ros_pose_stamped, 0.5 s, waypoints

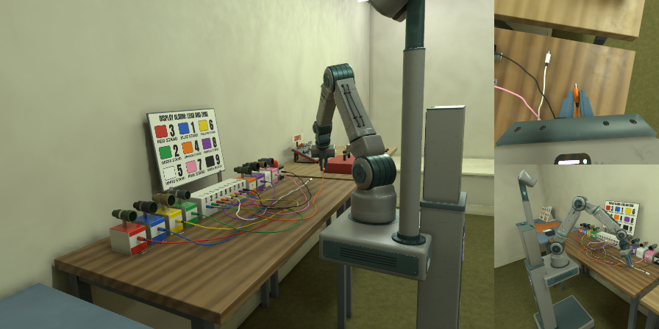R 407 -435 91, 10 -32 -94, -95 -31 0, 11. Base. Camera -231 1176 440, 55 -81 -18, -83 -55 -5
pose: {position: {x: 0.4072, y: -0.4351, z: 0.0913}, orientation: {x: 0.797, y: -0.579, z: 0.139, w: 0.102}}
gripper: {position: 0.0107}
base: {forward: 0.0000, left: 0.0000, turn_left: 0.000}

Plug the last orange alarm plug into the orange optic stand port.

pose: {position: {x: 0.4654, y: -0.3241, z: 0.0913}, orientation: {x: 0.922, y: -0.350, z: 0.157, w: 0.061}}
gripper: {position: 0.0005}
base: {forward: 0.0003, left: 0.0000, turn_left: 0.001}
